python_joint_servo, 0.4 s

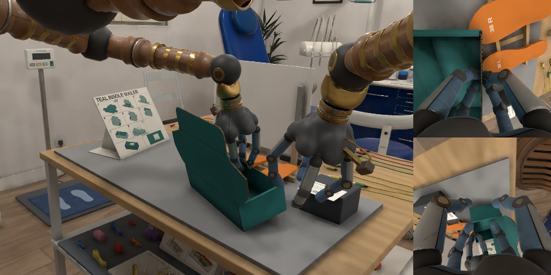R joints 84 95 -108 127 92 -54 -73, 525 -360 981, 14 31 -94, -39 89 24, 70, tips 0 -45 179, 45 0 179, 0 44 179, -44 0 179. L joints 16 77 -97 94 64 -77 -76, 685 -108 920, 22 -9 -97, 91 38 17, 3, tips 0 11 178, 12 -1 178, 1 -12 178, -11 0 179. Torso joints 377. Base. Camera -178 -658 1308, 75 59 -29, 63 -78 3
right.servo_j([1.468, 1.654, -1.891, 2.208, 1.607, -0.945, -1.280])
right.gripper.move(0.070)
right.move_thumb(0.000, -0.045, 0.179)
right.move_index(0.045, 0.000, 0.179)
right.move_middle(0.000, 0.044, 0.179)
right.move_ring(-0.044, 0.000, 0.179)
left.servo_j([0.273, 1.337, -1.688, 1.649, 1.116, -1.345, -1.329])
left.gripper.move(0.003)
left.move_thumb(0.000, 0.011, 0.178)
left.move_index(0.012, -0.001, 0.178)
left.move_middle(0.001, -0.012, 0.178)
left.move_ring(-0.011, 0.000, 0.179)
torso.move(0.377)
base.move(0.000, 0.000, 0.000)

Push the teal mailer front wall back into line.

right.servo_j([1.468, 1.655, -1.891, 2.209, 1.607, -0.945, -1.279])
right.move_ring(-0.045, 0.000, 0.179)
left.servo_j([0.297, 1.333, -1.696, 1.715, 1.083, -1.359, -1.269])
left.gripper.move(0.000)
left.move_thumb(0.000, -0.007, 0.167)
left.move_index(-0.010, 0.000, 0.162)
left.move_middle(-0.002, 0.012, 0.162)
left.move_ring(0.014, 0.000, 0.162)
